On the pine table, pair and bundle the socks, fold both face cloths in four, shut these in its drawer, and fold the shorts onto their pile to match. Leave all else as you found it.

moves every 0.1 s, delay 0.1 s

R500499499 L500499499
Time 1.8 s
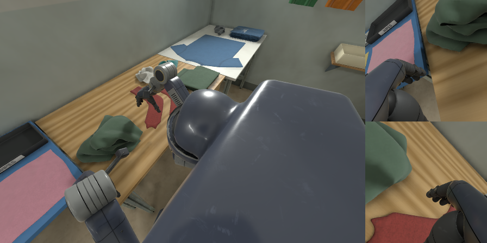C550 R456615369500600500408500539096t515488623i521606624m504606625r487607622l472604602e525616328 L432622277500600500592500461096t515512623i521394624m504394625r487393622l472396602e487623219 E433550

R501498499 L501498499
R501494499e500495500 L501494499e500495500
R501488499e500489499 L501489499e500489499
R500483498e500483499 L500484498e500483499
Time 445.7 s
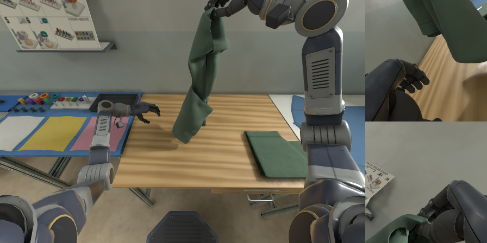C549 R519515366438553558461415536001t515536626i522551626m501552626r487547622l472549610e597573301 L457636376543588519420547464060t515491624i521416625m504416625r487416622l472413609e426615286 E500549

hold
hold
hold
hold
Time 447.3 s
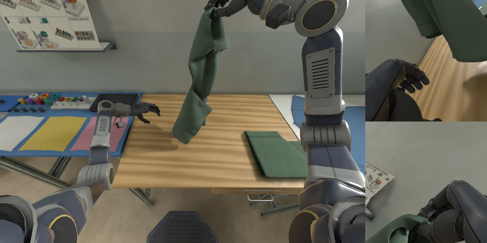C549 R519515366438553558461415536001t515536626i522551626m501552626r487547622l472549610e597573301 L457636376543588519420547464060t515491624i521416625m504416625r487416622l472413609e426615286 E500549

L502495503501500497500
L504489509503501494500
L507483516505502490500
L509478521506502486500
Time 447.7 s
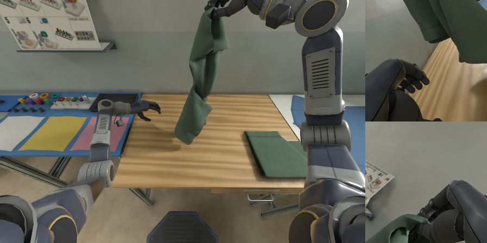C549 R519515366438553558461415536001t515536626i522551626m501552626r487547622l472549610e597573301 L459632381551583522424556467060t515491624i521416625m504416625r487416622l472413609e427612290 E500549

L510476523507502484500
L509476522507502484500
L508481517505501488500
L506487511503501492500
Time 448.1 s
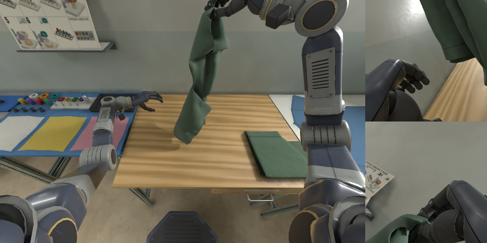C549 R519515366438553558461415536001t515536626i522551626m501552626r487547622l472549610e597573300 L464621390569567527438574475060t515491624i521416625m504416625r487416622l472413609e429602300 E500549

L502493504502500496500
hold
hold
L500499498
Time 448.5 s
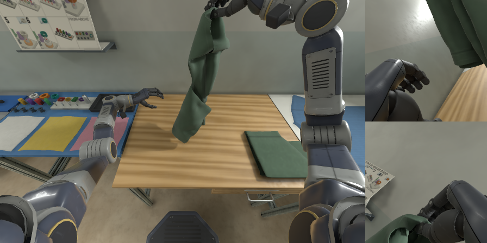C549 R519515366438553558461415536001t515536626i522551626m501552626r487547622l472549610e597573300 L465620392572564528440577477060t515491624i521416625m504416625r487416622l472413609e429599302 E500549

hold
hold
hold
hold
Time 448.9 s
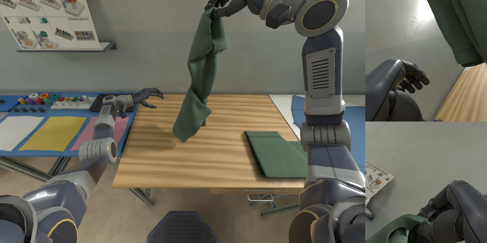C549 R519515366438553558461415536001t515536626i522551626m501552626r487547622l472549610e597573300 L465620392571564528440577477060t515491624i521416625m504416625r487416622l472413609e429600302 E500549

hold
hold
hold
hold
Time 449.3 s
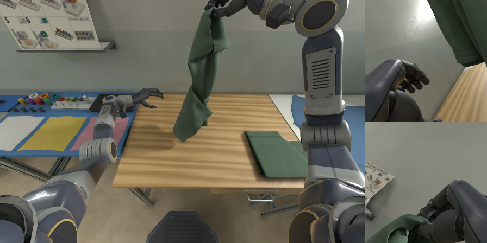C549 R519515366438553558461415536001t515536626i522551626m501552626r487547622l472549610e597573300 L465620392571564528440577477060t515491624i521416625m504416625r487416622l472413609e429600302 E500549

hold
hold
hold
hold
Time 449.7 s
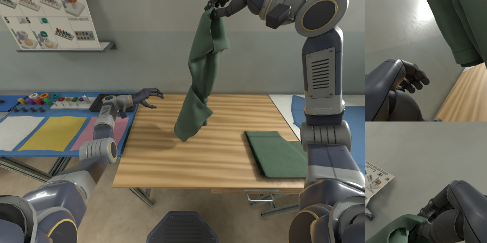C549 R519515366438553558461415536001t515536626i522551626m501552626r487547622l472549610e597573300 L465620392571564528440577477060t515491624i521416625m504416625r487416622l472413609e429600302 E500549

hold
hold
hold
hold
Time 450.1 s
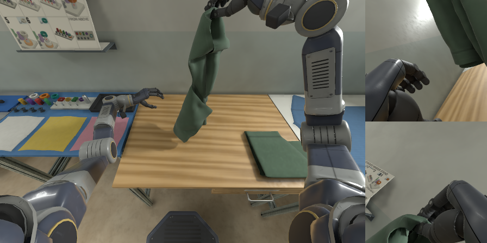C549 R519515366438553558461415536001t515536626i522551626m501552626r487547622l472549610e597573300 L465620392571564528440577477060t515491624i521416625m504416625r487416622l472413609e429600302 E500549

hold
hold
hold
hold
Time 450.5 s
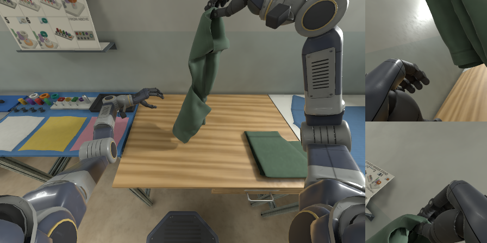C549 R519515366438553558461415536001t515536626i522551626m501552626r487547622l472549610e597573300 L465620392571564528440577477060t515491624i521416625m504416625r487416622l472413609e429600302 E500549

hold
hold
hold
hold
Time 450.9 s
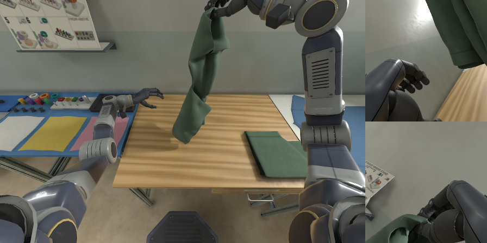C549 R519515366438553558461415536001t515536626i522551626m501552626r487547622l472549610e597573300 L465620392571564528440577477060t515491624i521416625m504416625r487416622l472413609e429600302 E500549

hold
hold
hold
hold
